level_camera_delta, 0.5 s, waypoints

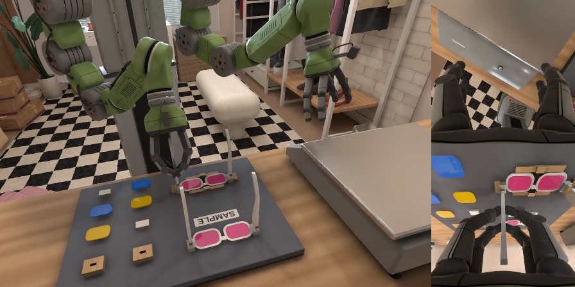R -110 372 465, 13 89 -43, 96 -1 27, 0, tips 18 -7 145, 18 8 146, -18 4 145, -18 -5 145. L 285 301 621, 26 93 -25, -72 1 -70, 126, tips 18 74 147, 18 -74 147, -18 -74 147, -18 74 147. Base. Camera 469, -2 55 84, 100 4 0

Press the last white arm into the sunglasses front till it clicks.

R499514501t500528482i499458468m500460466r500539468 L500500500500500500500 B500500500
